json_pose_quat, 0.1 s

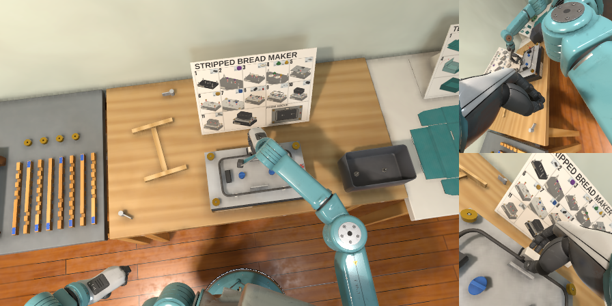R 615 151 120, -8 2 -100, 93 35 -7, 28, tips 15 25 124, 23 68 125, 7 68 125. L 118 398 263, 0 0 -100, -82 57 0, 0, tips 14 -39 124, 23 -47 125, 6 -50 125. Base. Camera 232 132 1195, 31 8 -95, 26 -97 0
{"right": {"position": [0.615, 0.151, 0.120], "rotation": [0.041, -0.568, -0.822, 0.014], "gripper": 0.028, "thumb": [0.015, 0.025, 0.124], "index": [0.023, 0.068, 0.125], "middle": [0.007, 0.068, 0.125]}, "left": {"position": [0.118, 0.398, 0.263], "rotation": [0.000, 0.465, -0.885, -0.002], "gripper": 0.000, "thumb": [0.014, -0.039, 0.124], "index": [0.023, -0.047, 0.125], "middle": [0.006, -0.050, 0.125]}, "base": [0.000, 0.000, 0.000]}

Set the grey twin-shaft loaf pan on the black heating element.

{"right": {"position": [0.615, 0.151, 0.127], "rotation": [0.035, -0.569, -0.822, 0.013], "middle": [0.007, 0.069, 0.125]}, "left": {"position": [0.119, 0.398, 0.263], "thumb": [0.014, -0.042, 0.123], "index": [0.023, -0.048, 0.124], "middle": [0.006, -0.049, 0.125]}}
